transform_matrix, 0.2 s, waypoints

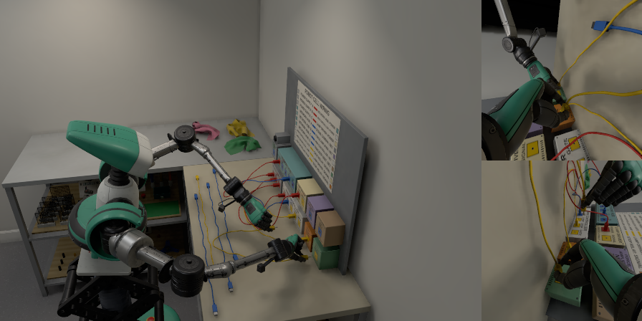R 713 -213 43, 71 -1 -70, 2 100 1, 3, tips 15 34 124, 16 60 125, 7 44 64, -10 42 57, -21 42 52. L 624 -62 82, 71 -1 -70, 1 100 0, 3, tips 15 -34 125, 16 -60 126, 7 -45 64, -10 -43 57, -22 -42 52. Base. Camera 263 -1283 1091, 17 86 -48, 98 -20 -1
right matrix: -0.699 0.021 0.715 0.713 0.020 1.000 -0.010 -0.213 -0.715 0.007 -0.699 0.043; gripper: 0.003; thumb: 0.015 0.034 0.124; index: 0.016 0.060 0.125; middle: 0.007 0.044 0.064; ring: -0.010 0.042 0.057; little: -0.021 0.042 0.052
left matrix: -0.705 0.012 0.709 0.624 0.007 1.000 -0.010 -0.062 -0.709 -0.002 -0.705 0.082; gripper: 0.003; thumb: 0.015 -0.034 0.125; index: 0.016 -0.060 0.126; middle: 0.007 -0.045 0.064; ring: -0.010 -0.043 0.057; little: -0.022 -0.042 0.052
base: 0.000 0.000 0.000

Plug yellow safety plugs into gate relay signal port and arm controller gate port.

right gripper: 0.000; thumb: 0.016 0.040 0.123; index: 0.016 0.054 0.124; middle: 0.006 0.045 0.064; ring: -0.010 0.043 0.057; little: -0.022 0.042 0.051
left matrix: -0.702 0.013 0.712 0.658 0.006 1.000 -0.012 -0.069 -0.713 -0.004 -0.702 0.060; gripper: 0.000; thumb: 0.017 -0.046 0.121; index: 0.018 -0.048 0.122; middle: 0.007 -0.045 0.063; ring: -0.010 -0.043 0.056; little: -0.022 -0.042 0.051
